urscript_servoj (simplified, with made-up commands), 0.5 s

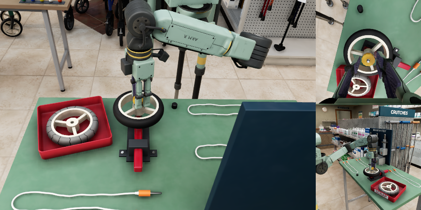R joints -12 105 67 102 70 108 165, 567 -297 123, 0 0 -100, 99 16 0, 42. Torso joints 568. Camera 1174 -445 670, -69 24 -68, 28 96 6
servoj([-0.2175, 1.8311, 1.1676, 1.7780, 1.2140, 1.8931, 2.8737])
rq_move(165)
set_torso([0.568])

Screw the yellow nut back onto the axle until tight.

servoj([-0.2608, 1.9452, 1.2499, 1.7764, 1.1286, 1.7850, 2.0934])
set_torso([0.567])
